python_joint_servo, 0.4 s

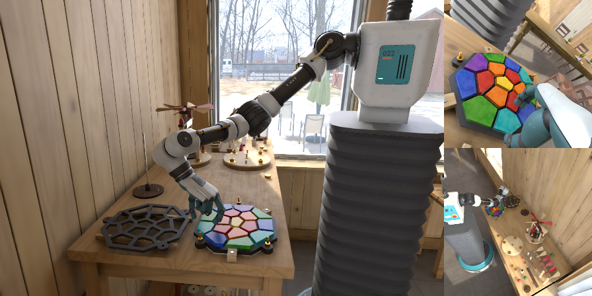R joints 26 41 57 69 -105 -113, 379 -473 59, 0 -1 -100, -10 99 -1, 55, tips 15 12 125, 23 81 125, 6 82 126, -10 41 60, -22 40 54. Torso joints 461. Base. Camera 1032 -152 489, -89 -36 -29, -38 93 0
arm.servo_j([0.448, 0.710, 0.990, 1.208, -1.827, -1.964])
arm.gripper.move(0.055)
arm.move_thumb(0.015, 0.012, 0.125)
arm.move_index(0.023, 0.081, 0.125)
arm.move_middle(0.006, 0.082, 0.126)
arm.move_ring(-0.010, 0.041, 0.060)
arm.move_little(-0.022, 0.040, 0.054)
torso.move(0.461)
base.move(0.000, 0.000, 0.000)

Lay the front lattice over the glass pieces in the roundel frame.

arm.servo_j([0.439, 0.727, 1.025, 1.238, -1.847, -1.934])
arm.move_ring(-0.010, 0.041, 0.065)
arm.move_little(-0.021, 0.040, 0.059)
